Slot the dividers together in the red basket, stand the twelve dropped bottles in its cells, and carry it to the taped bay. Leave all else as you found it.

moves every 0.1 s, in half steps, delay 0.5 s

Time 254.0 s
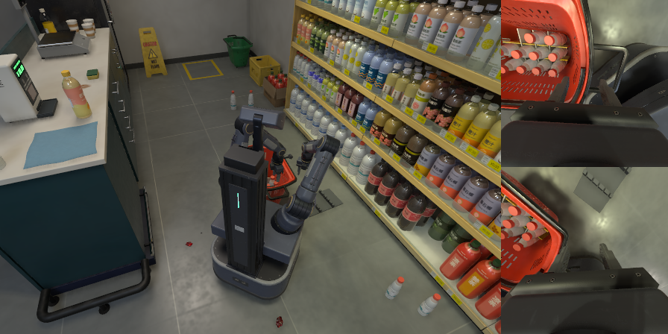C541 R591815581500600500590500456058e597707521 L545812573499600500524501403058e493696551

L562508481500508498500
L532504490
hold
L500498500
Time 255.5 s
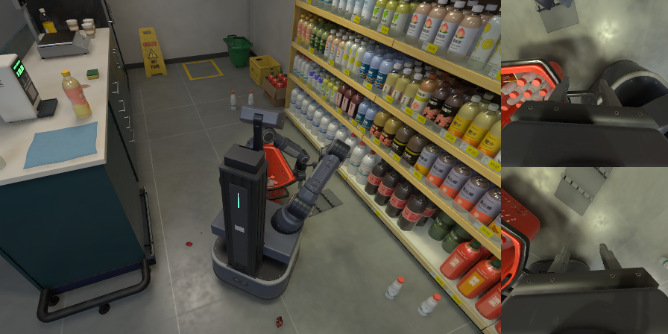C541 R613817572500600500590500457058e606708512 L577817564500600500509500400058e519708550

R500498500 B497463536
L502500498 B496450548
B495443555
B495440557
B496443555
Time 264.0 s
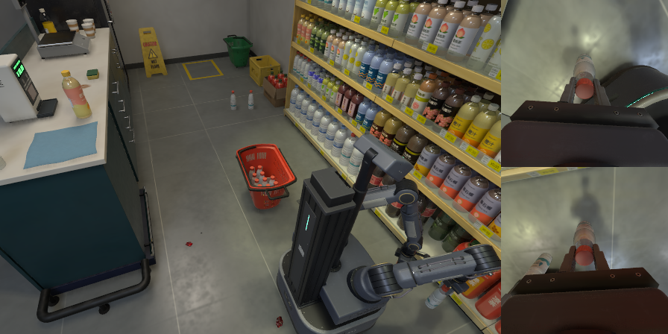C541 R744847406500600500530500405030e706726378 L700851443501600500448500415031e670721459

R500392500 L453458598502478500500
R500388502 L453458600500478500500
R500390500 L451460602500478500500
R498388500 L449460604500478502500
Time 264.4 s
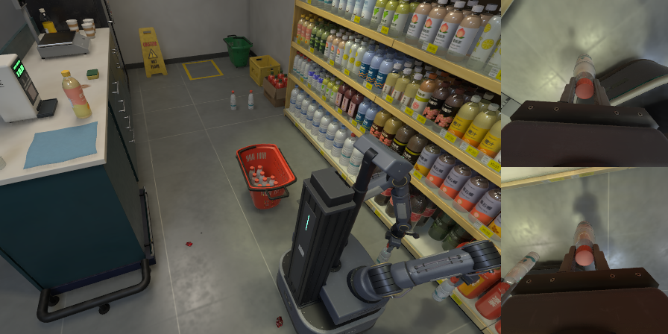C541 R744825406500600500530500405030e696713374 L691840463500600500465500406031e661709473

R498390500 L449460602500480502500
R500402500 L451462602500480500500
R500424500 L451462602502480500500
R500452500 L451464600502480500500
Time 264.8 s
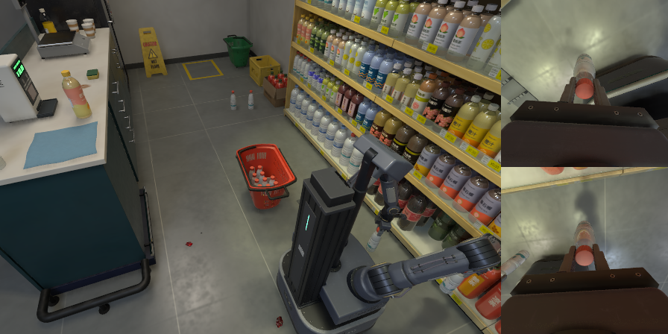C541 R744803406500600500530500405030e686705370 L681831483501600500480500402031e649701487

R500478500 L451464598500480500500
L449464600500478500500
L447462602502478500500
L447462600502478500500
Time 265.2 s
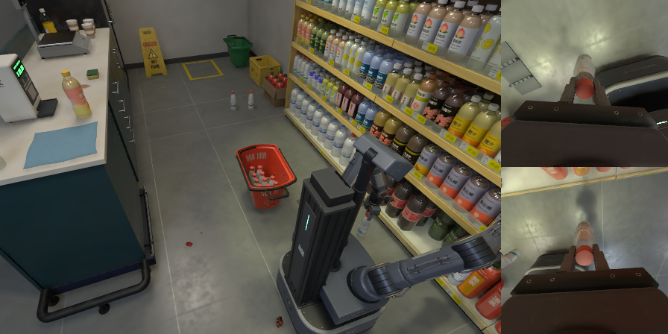C541 R744781406500600500530500405030e678700369 L671823505500600499495499400031e634696500

L445462600502480500500
L445464596500480500500
L443462600500478500500
L443460596502478500500
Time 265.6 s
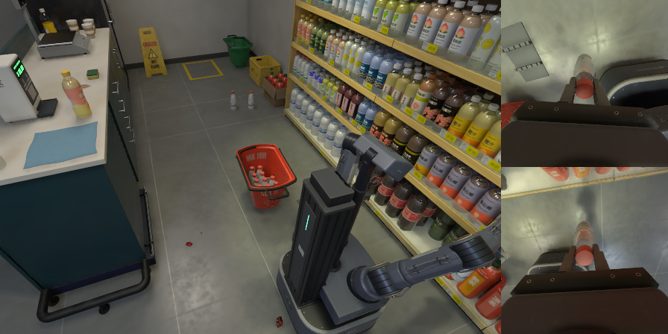C541 R744775406500600500530500405030e677699369 L662817523500600499508499400031e619694507

L441460594502478500500
L439460593502478500500
L437460593502478500500
L437458591502478500500e522512520
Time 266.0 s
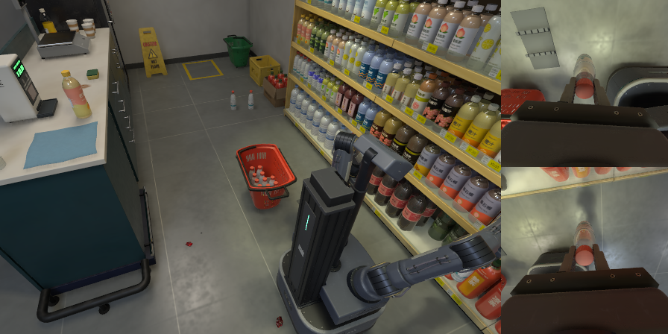C541 R744775406500600500530500405030e677699369 L649809546500600500525500403031e611693509

L435456589502478500500
L435454587502480500500
L431452585502478500500
L429450585500478500500
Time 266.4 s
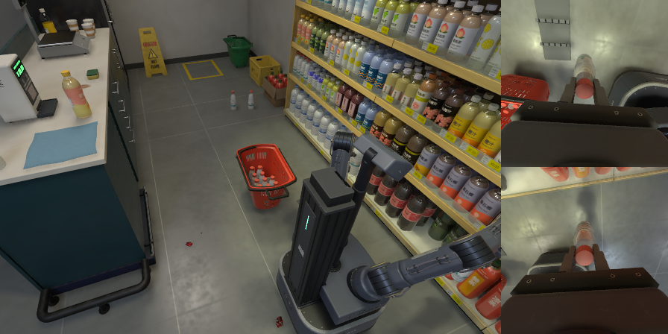C541 R744775406500600500530500405030e677699369 L637801566500600499540499408031e609694511

L429450579500478502500
L427450577502478502500
L425446577502480500500
L431450567502482500500
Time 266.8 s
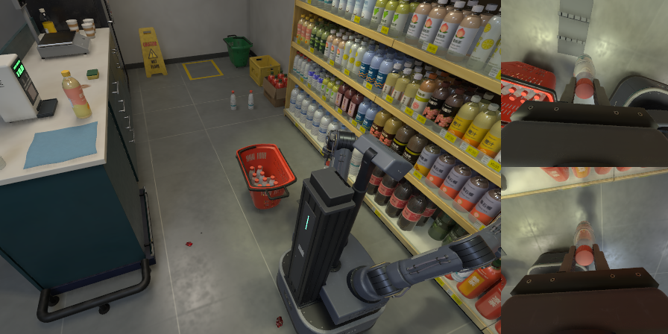C541 R744775406500600500530500405030e677700369 L623793584500600500553500415031e613697516

L444458550502486500500
L466472532502490500500
L484484514
L496494502
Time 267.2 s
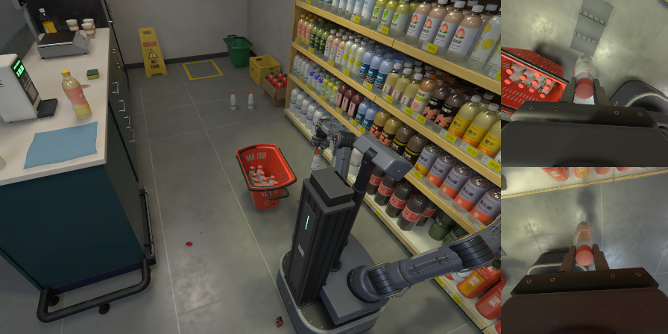C541 R744775406500600500530500405030e677700369 L609783601500600499566499425031e616704527

hold
hold
hold
hold
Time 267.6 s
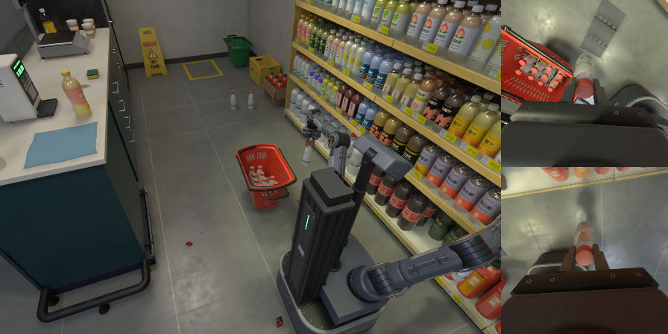C541 R744775406500600500530500405030e677700369 L597775613500600499574499433031e614712537

R498498496 L500494496
hold
hold
R500496498
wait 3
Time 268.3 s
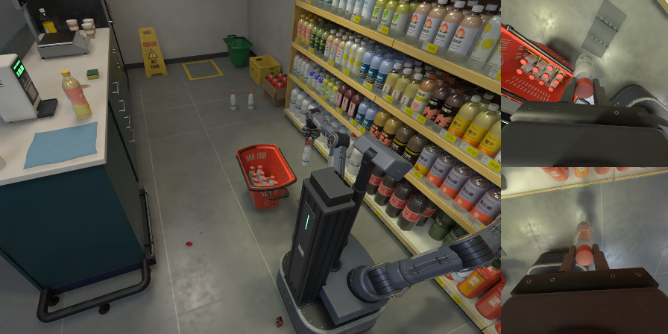C541 R744775406500600500530500405030e677700369 L597775613500600500574500433031e613712537

B500502501
B500504502
B500506503
B500507503
B500508504
B501509505
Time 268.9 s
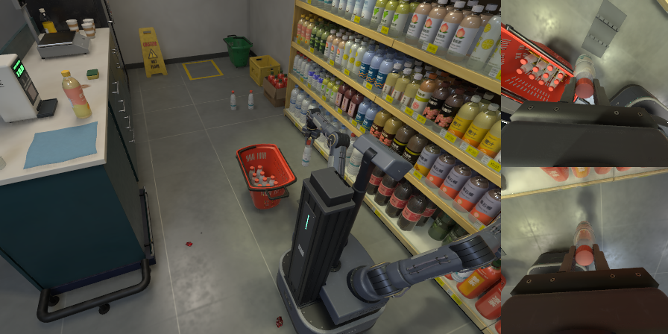C541 R744775406500600500530500405030e677700368 L597775613500600500574500433031e614712537

B501510506
R500498498 B500511506
B500511506
B500510505
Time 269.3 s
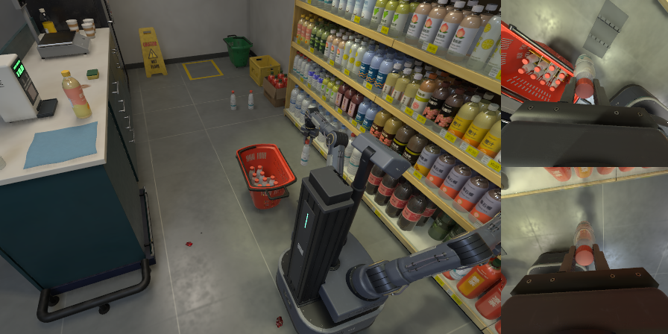C541 R744775409500600500531500405030e677700371 L595775615500600500575500433031e612712539

B501510505
B500510505
B500510505
B500508505
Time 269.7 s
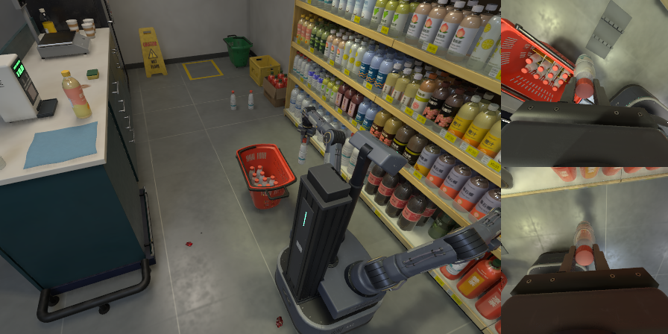C541 R743775416500600500533500405030e677700376 L590775619500600500576500435031e609712543

B501506504
B501505503
B500504502
B500503501
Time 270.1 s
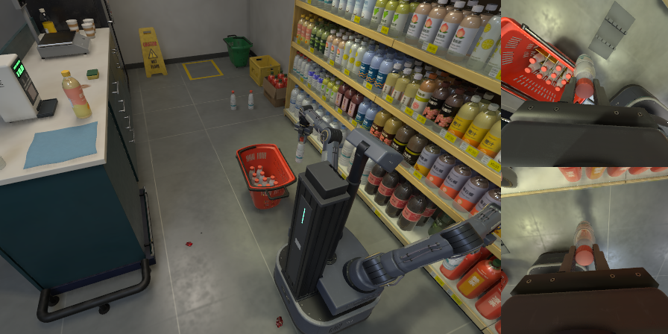C541 R742775421500600500534500406030e676700381 L587775622500600500577500436031e606712547

B500504502
B500513507
B500528515
B501543522
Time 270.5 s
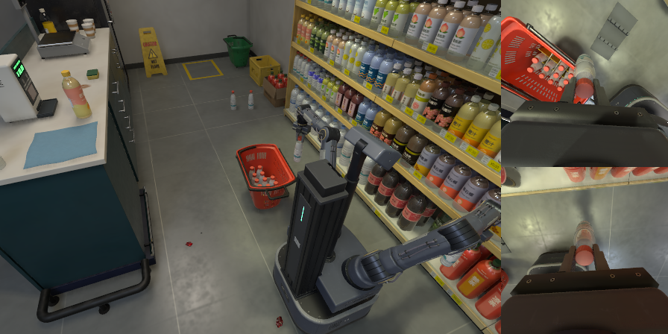C541 R741775425500600500535500406030e676700385 L584775625500600500577500437031e604712550

L498500502500500500500 B501554528
L498498500 B501560531
B500560532
B501553528
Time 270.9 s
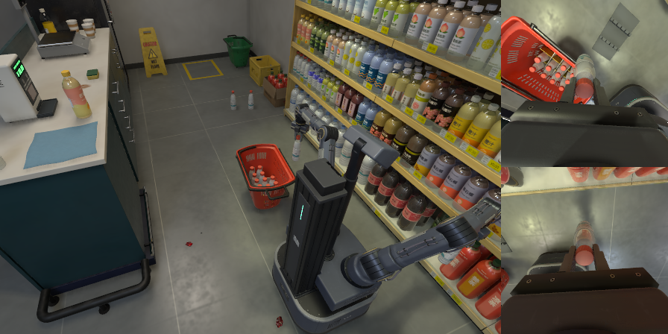C541 R740775431500600500536500407030e676700388 L580774628500600500578500438031e602712552

B501544524
B501532517
B500516509
hold
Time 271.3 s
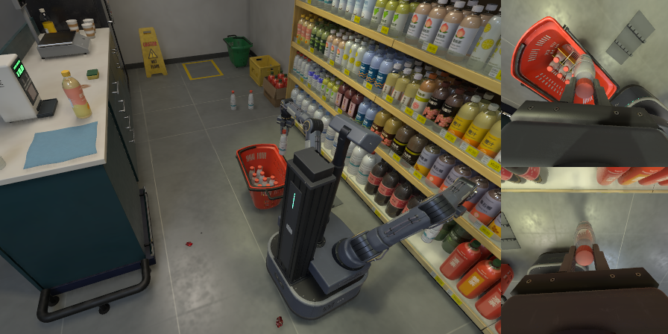C541 R732775463500600500544500410030e672700413 L556775647500600500583500444031e586712571

hold
hold
hold
hold
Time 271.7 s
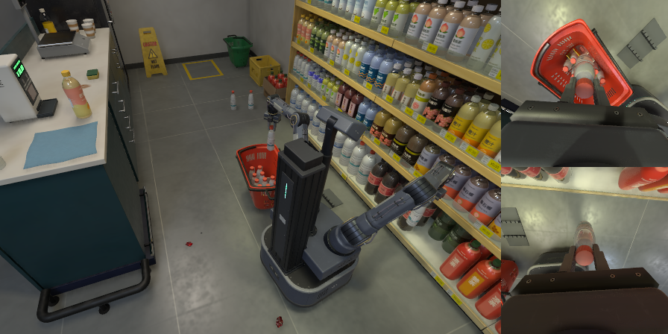C541 R725775487500600500549500413030e667700436 L538775659500600500586500450031e571712587

hold
L496522498
L490550498
L488580498
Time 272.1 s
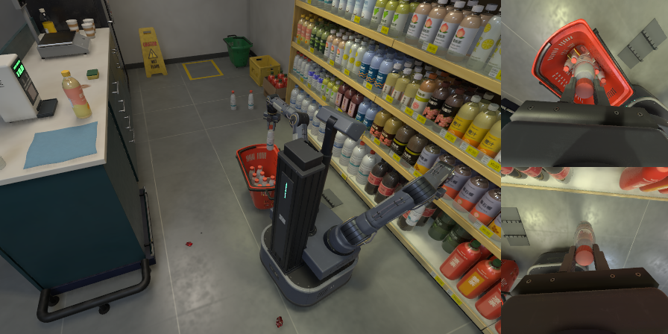C541 R725775487500600500549500413030e667700437 L538775659500600500586500450031e570712588

L486594498
L490604498
L492606498
L496606498
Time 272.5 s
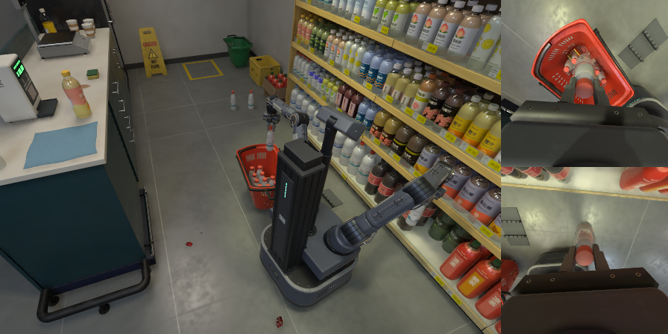C541 R725775487500600500549500413030e667700437 L537778659500600500586500450031e570712588

L498606498
L500606498e504548534
L500604498e504554536
L500602498
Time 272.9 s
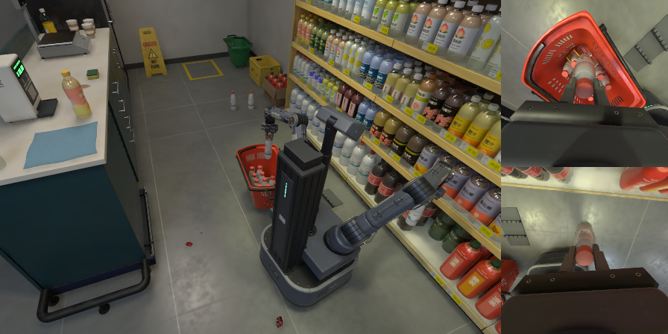C541 R725775487500600500549500413030e667700437 L535799659500600500586500450031e570716592

L500594498
L500580498
L500564498
L500566500
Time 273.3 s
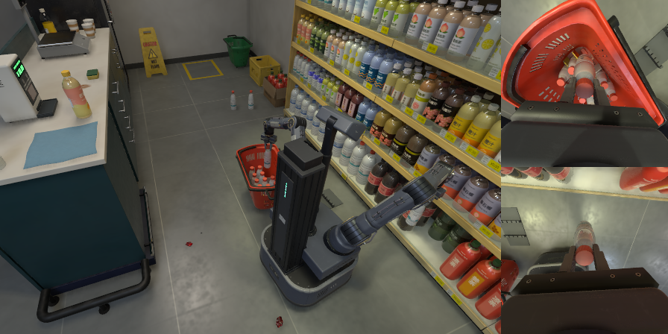C541 R725775487500600500549500413030e667700437 L535822659500600500586500450031e570725599

L500578500
L498582498
L500574500
L500552500
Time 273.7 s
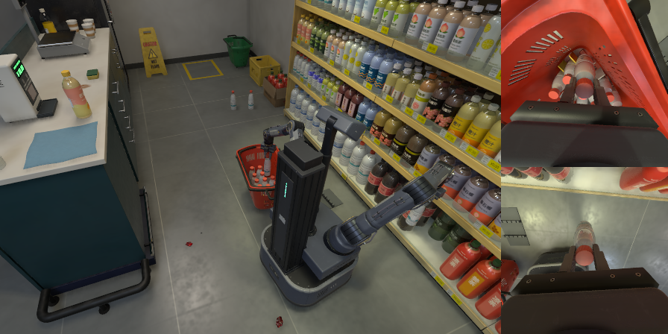C541 R725775487500600500549500413030e667700437 L534842659500600500586500450031e569736605

L502530500500500500512
L500508498
L500502498
hold
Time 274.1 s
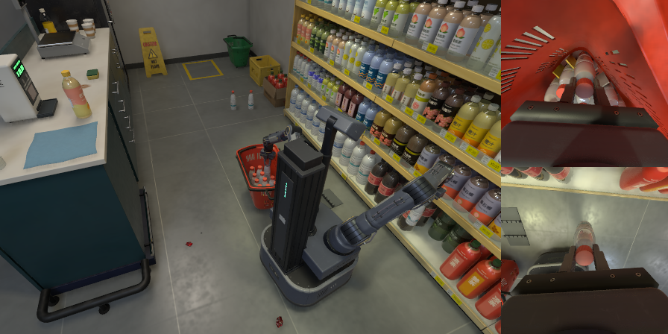C541 R725775487500600500549500413030e667700437 L534856659500600500586500450031e567747609

hold
hold
hold
hold
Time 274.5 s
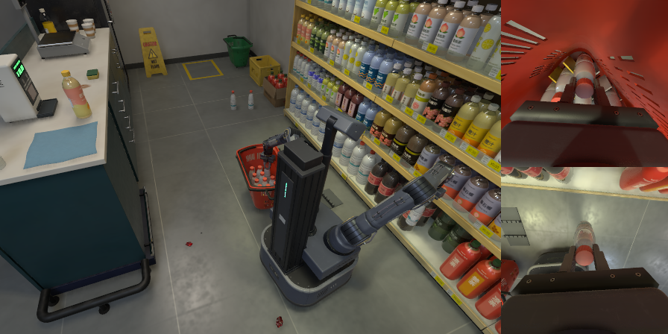C541 R725775487500600500549500413030e667700437 L535864659500600500586500450031e566753611

hold
hold
hold
hold
hold
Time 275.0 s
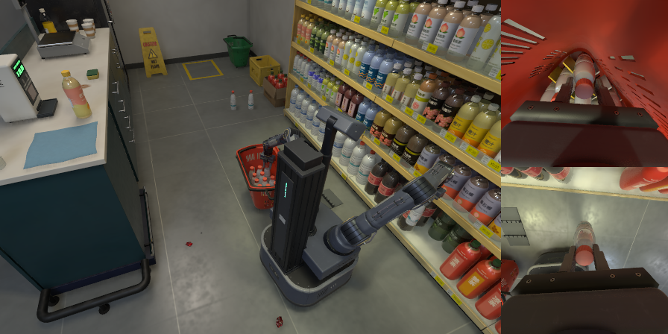C541 R725775487500600500549500413030e667700437 L535865659500600500586500450043e566753611

hold
hold
hold
hold
